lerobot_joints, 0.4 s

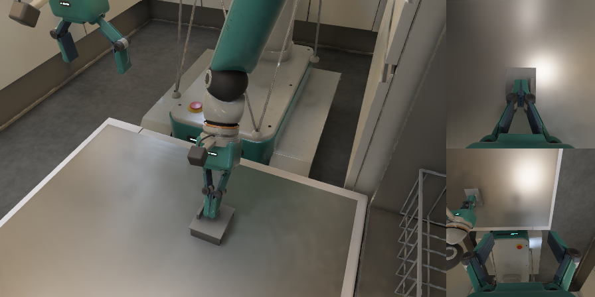R joints -5 68 97 -52 26 54, 489 -100 276, 0 0 -100, 0 -100 0, 96. L joints 8 108 69 -150 36 135, 530 115 46, 50 7 -86, 0 -100 -8, 0. Torso joints 360. Camera 885 298 564, -67 -30 -68, -39 92 -2
{"right_j1.pos": -5.2, "right_j2.pos": 68.1, "right_j3.pos": 97.3, "right_j4.pos": -51.8, "right_j5.pos": 25.7, "right_j6.pos": 54.4, "right_grip.pos": 100, "left_j1.pos": 7.9, "left_j2.pos": 108.2, "left_j3.pos": 68.9, "left_j4.pos": -150.1, "left_j5.pos": 35.5, "left_j6.pos": 134.9, "left_grip.pos": 0, "t1.pos": 359.8}

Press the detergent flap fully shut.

{"right_j1.pos": -5.3, "right_j2.pos": 68.0, "right_j3.pos": 97.3, "right_j4.pos": -51.8, "right_j5.pos": 25.7, "right_j6.pos": 54.5, "right_grip.pos": 100, "left_j1.pos": 4.4, "left_j2.pos": 94.1, "left_j3.pos": 93.8, "left_j4.pos": -153.0, "left_j5.pos": 44.9, "left_j6.pos": 143.2, "left_grip.pos": 42, "t1.pos": 360.5}
